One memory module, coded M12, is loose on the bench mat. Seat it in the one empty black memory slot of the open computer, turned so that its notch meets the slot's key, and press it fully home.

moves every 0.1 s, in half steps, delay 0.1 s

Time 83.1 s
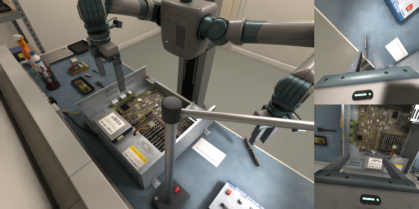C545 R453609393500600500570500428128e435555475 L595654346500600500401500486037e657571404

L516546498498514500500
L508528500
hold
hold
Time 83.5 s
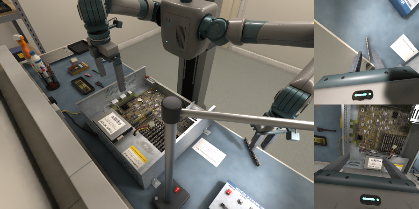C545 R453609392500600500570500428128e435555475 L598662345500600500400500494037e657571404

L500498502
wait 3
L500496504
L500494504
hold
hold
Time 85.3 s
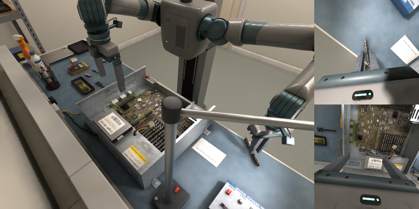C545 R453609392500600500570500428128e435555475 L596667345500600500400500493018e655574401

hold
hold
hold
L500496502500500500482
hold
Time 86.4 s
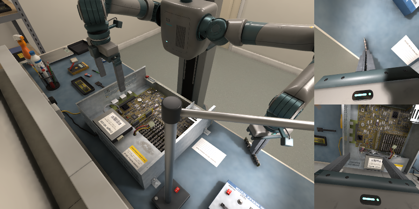C545 R453609393500600500570500428128e435555475 L596667345500600500400500493003e655574401

R488498524 L494446506
R485498528 L486426510500496500500
R483498530 L474416513500484500500
R485498532 L460418517500470500500
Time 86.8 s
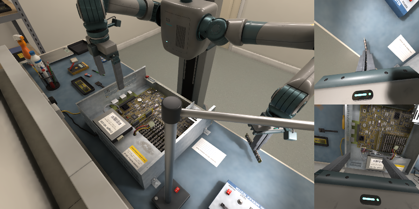C545 R450609397500600500570500428128e430555479 L594656346500600500400500490003e656572402

R483498534 L448426521500458500500
R481498534 L439430525500454500500
R479498536 L435432527500454500500
R479498538 L435432527500454500500
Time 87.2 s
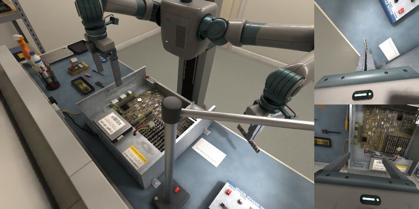C545 R447609402500600500570500428128e425555484 L584644349500600500406500465003e654576399

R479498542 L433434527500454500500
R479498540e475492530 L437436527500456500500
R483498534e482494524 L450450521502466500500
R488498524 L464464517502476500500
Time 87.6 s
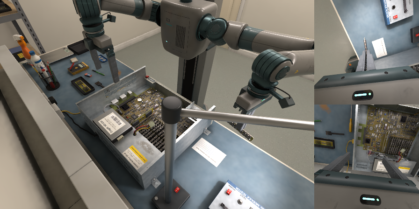C545 R443609408500600500570500428128e420553490 L573633353500600499419500442003e646589390

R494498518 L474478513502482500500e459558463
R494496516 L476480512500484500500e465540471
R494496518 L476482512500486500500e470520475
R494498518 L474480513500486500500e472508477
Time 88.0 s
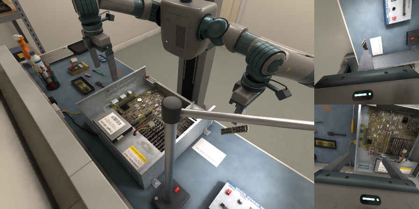C545 R442609411500600500570500428128e418553492 L569630355500600500425500434000e640597385

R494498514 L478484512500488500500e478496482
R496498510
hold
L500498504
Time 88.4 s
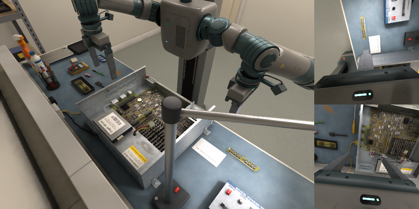C545 R441609412500600500570500428128e417553493 L566628356500600500429500430000e638596383

hold
hold
L504506498500500500510
L512516492500500500524
L526536481500502500500
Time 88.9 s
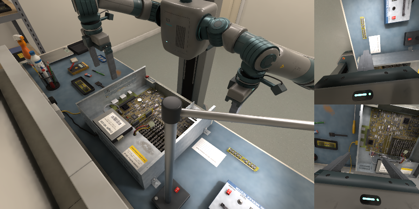C545 R441609412500600500570500428128e417553493 L566629356500600500429500430024e639596384

L537556469498502500522
L549578459498502500500
L555590453498502500504
L557600451500504500500
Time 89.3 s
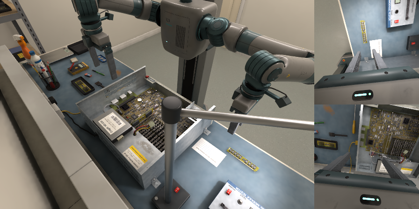C545 R441609412500600500570500428128e417553493 L572639350500600500428500431050e646591390

L555600451500504500504
L551594455
L545582463498502500500
L533560475
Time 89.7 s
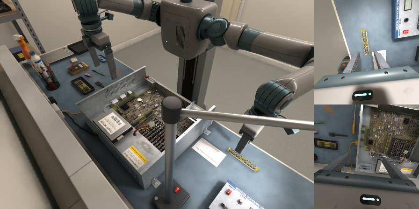C545 R441609412500600500570500428128e417553493 L582657341500600501427501432054e649588393

L520540484
L510518492
hold
hold
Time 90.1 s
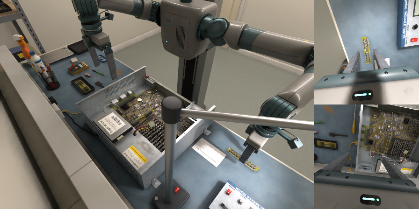C545 R441609412500600500570500428128e417553493 L586664338500600501426501432054e650588393

hold
L500508504
L500520504498500500496
L500532504
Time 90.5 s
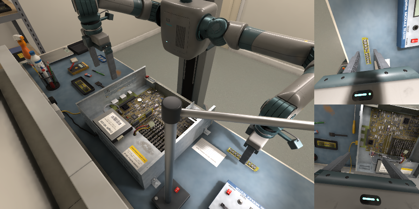C545 R441609412500600500570500428128e417553493 L586666338500600500426500432050e650588393

L498536502500500500492
L500532502
L500526502
L500514502
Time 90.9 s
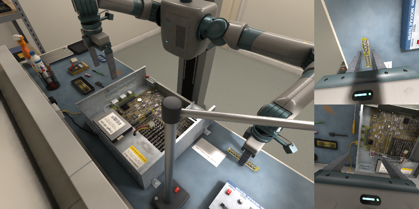C545 R441609412500600500570500428128e417553493 L585672338500600500426501432042e649589392

hold
hold
hold
L500498502498500500460
L502498502498500500460
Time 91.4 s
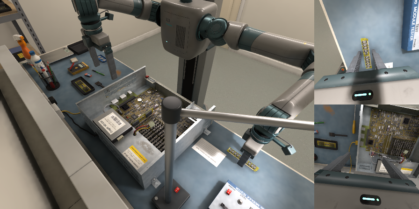C545 R441609412500600500570500428128e417553493 L585673338500600500426500432041e649589392

L502498504500500500472
hold
hold
L500498502
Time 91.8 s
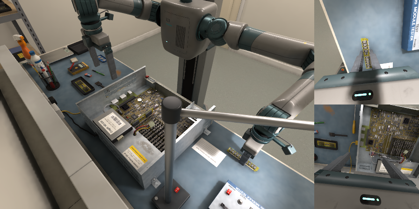C545 R441609412500600500570500428128e417553493 L586673338500600500426500432024e649589392

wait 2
L500486502
L500472502
L498446504
L492422508
